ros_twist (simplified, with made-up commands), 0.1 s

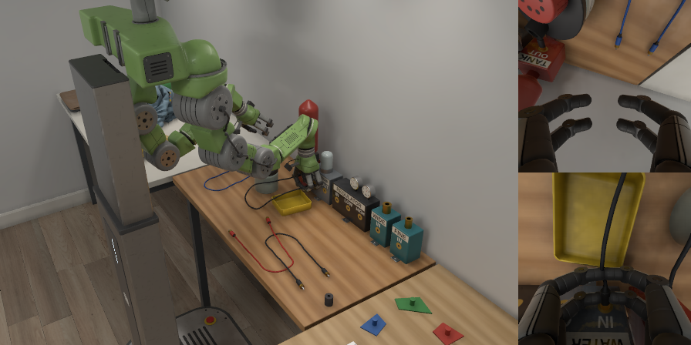R 545 19 39, 3 0 -100, -4 100 0, 0, tips 19 -5 127, 18 5 128, -18 12 129, -18 -11 129. L 510 270 193, 64 11 -76, -29 95 -11, 33, tips 18 24 131, 18 -25 130, -18 -25 131, -18 25 131. Base. Camera -379 -1300 1061, 42 76 -51, 86 -50 -5

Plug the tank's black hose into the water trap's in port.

right_twist: {linear: {x: -0.017, y: 0.003, z: -0.010}, angular: {x: 0.00, y: 0.00, z: 0.00}}
right_gripper: {position: 0.000}
right_thumb: {thumb_x: 0.000, thumb_y: 0.000, thumb_z: 0.000}
right_index: {index_x: 0.000, index_y: 0.000, index_z: 0.000}
right_middle: {middle_x: 0.000, middle_y: 0.000, middle_z: 0.000}
right_ring: {ring_x: 0.000, ring_y: 0.000, ring_z: 0.000}
left_twist: {linear: {x: 0.007, y: 0.000, z: -0.004}, angular: {x: 0.00, y: 0.00, z: 0.00}}
left_gripper: {position: 0.033}
left_thumb: {thumb_x: 0.000, thumb_y: 0.000, thumb_z: 0.000}
left_index: {index_x: 0.000, index_y: 0.000, index_z: 0.000}
left_middle: {middle_x: 0.000, middle_y: 0.000, middle_z: 0.000}
left_ring: {ring_x: 0.000, ring_y: 0.000, ring_z: 0.000}
cmd_vel: {linear: {x: 0.000, y: 0.000}, angular: {z: 0.00}}
